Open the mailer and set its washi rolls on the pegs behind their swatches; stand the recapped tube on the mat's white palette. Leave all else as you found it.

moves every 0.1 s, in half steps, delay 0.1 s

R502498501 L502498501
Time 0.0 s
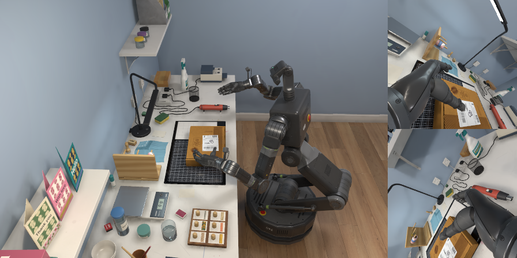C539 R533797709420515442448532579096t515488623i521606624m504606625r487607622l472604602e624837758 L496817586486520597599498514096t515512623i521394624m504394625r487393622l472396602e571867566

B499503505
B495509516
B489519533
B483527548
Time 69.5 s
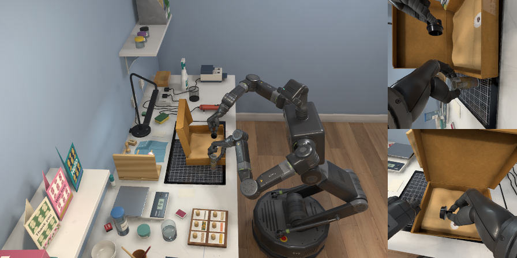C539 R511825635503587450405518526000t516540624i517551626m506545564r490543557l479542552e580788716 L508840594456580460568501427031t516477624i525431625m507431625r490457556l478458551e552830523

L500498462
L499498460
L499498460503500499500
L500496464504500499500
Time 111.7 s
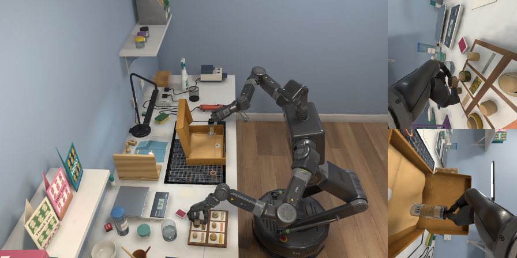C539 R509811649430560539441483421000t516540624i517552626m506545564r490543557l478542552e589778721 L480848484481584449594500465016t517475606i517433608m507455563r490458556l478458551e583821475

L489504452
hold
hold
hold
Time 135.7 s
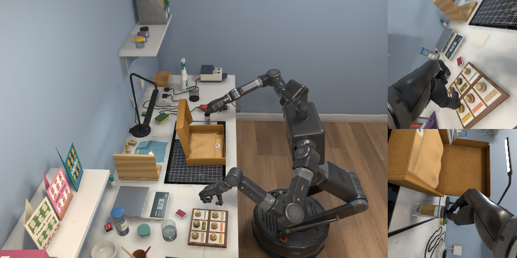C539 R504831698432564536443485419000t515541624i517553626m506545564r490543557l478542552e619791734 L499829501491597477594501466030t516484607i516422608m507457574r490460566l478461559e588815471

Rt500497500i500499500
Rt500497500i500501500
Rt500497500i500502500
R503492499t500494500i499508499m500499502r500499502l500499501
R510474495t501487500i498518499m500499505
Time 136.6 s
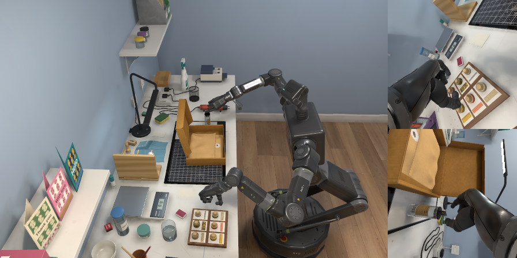C539 R507824697432564536443485419022t515522624i515573625m506544570r490541562l478540555e622790734 L499829501491597477594501466030t516484607i516422608m507457574r490460566l478461559e588815471

R539394479m500499504r500500502
R536400481r500500502l500500502
R530420485m500500502r500500502
R518450491m500500501l501500502
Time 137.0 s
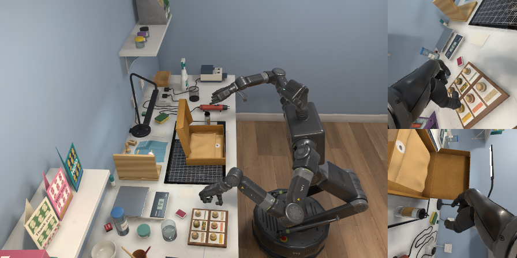C539 R514805693432564536443485419025t515519624i515575625m506544574r490541564l478540557e626789735 L499829501491597477594501466030t516484607i516422608m507457574r490460566l478461559e588815471

hold
Rr500499501
hold
hold
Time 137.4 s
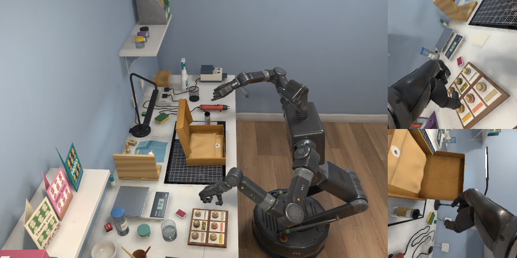C539 R516799692432564536443485419025t515519624i515575625m506544574r490541566l479540559e626788734 L499829501491597477594501466030t516484607i516422608m507457574r490460566l478461559e588815471

hold
hold
hold
hold
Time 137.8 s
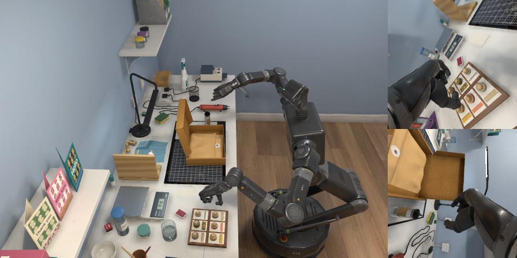C539 R516799692432564536443485419025t515519624i515575625m506544575r490540566l479540559e626788734 L499829501491597477594501466030t516484607i516422608m507457574r490460566l478461559e588815471

hold
hold
hold
hold
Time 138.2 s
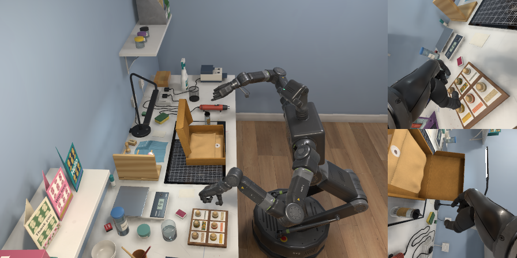C539 R516799692432564536443485419025t515519624i515575625m506544575r490540566l479540559e626788734 L499829501491597477594501466030t516484607i516422608m507457574r490460566l478461559e588815471

done
